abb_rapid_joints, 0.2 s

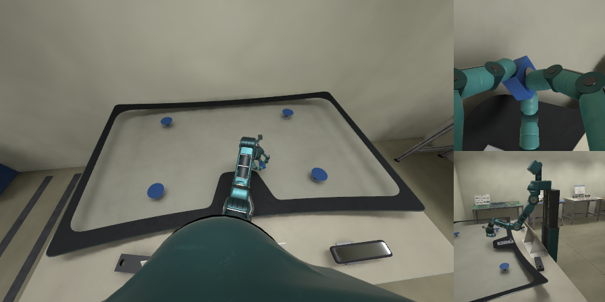R joints 20 26 85 -6 -77 131, 524 -259 95, -15 -55 -82, -92 -22 32, 18, tips 0 -24 152, 5 3 144, -19 11 152. Torso joints 724. Base. Camera 104 -9 791, 60 -7 -79, -12 -99 0
MoveAbsJ [19.5,26.0,84.5,-6.3,-77.4,131.4], vmax, fine, tool0;
g_MoveTo 18.0;
Set_thumb [0.0,-23.9,151.8];
Set_index [4.7,2.7,144.4];
Set_middle [-19.5,11.2,151.5];
Set_torso [724.0];
Set_base [0.0,0.0,0.0];

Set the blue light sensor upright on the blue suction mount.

MoveAbsJ [14.1,24.3,81.2,-20.1,-71.4,134.4], vmax, fine, tool0;
g_MoveTo 2.8;
Set_thumb [0.0,-3.9,141.8];
Set_index [-0.3,-1.3,140.4];
Set_middle [2.5,-4.8,137.5];
Set_base [-0.1,0.0,0.0];
